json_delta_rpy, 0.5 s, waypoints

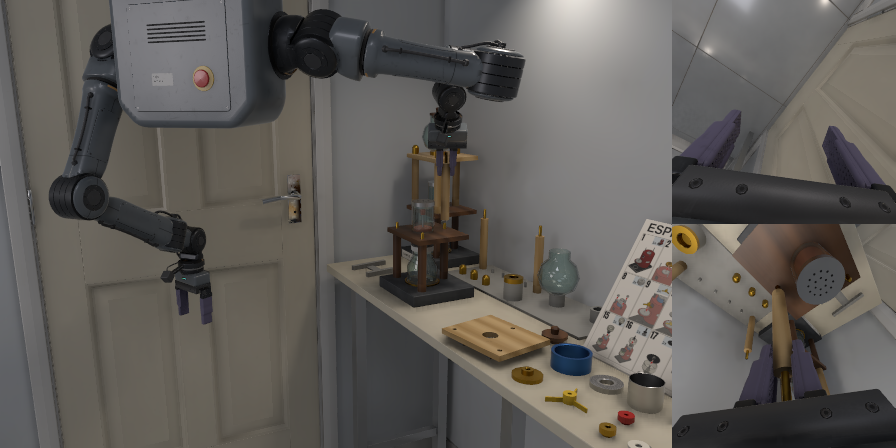R 470 -402 1125, 36 10 -93, -26 97 0, 21. L 200 215 746, 0 0 -100, 34 94 0, 94. Base. Camera -1134 -755 1357, 90 37 -22, 38 -93 -2

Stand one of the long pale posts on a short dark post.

{"right": {"position": {"x": 0.0, "y": 0.0, "z": -11.7}, "grip": 0.00}, "left": {"position": {"x": 0.2, "y": 0.2, "z": 0.0}}, "base": {"forward": -0.1, "left": -0.1, "turn_left": 0.0}}
